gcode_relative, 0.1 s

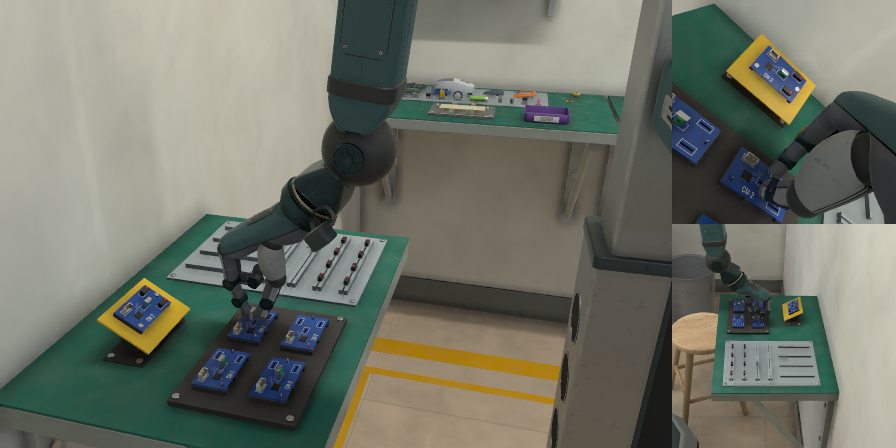R 34 -507 32, 0 -4 -100, -8 -100 4, 0, tips 15 37 124, 16 56 125, 7 43 72. Base. Camera 628 -253 427, -88 -23 -41, -25 97 0

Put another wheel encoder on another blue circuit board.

G91 G1 X0.0 Y-0.1 Z-1.1
